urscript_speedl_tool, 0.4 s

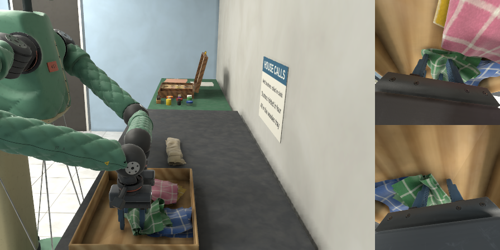R -147 557 838, -1 99 10, -100 -1 -2, 45. L -150 556 920, 0 93 -38, 100 1 2, 45. Base. Camera 1431, 1 29 96, 100 -2 0

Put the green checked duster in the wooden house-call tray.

speedl(in_tool([0.000, 0.014, 0.001, 0.00, 0.00, 0.00]), a=5) # right
rq_move(131) # right
speedl(in_tool([0.000, -0.015, 0.001, -0.01, 0.00, 0.01]), a=5) # left
rq_move(129) # left
set_base([0.000, 0.000, 0.000])
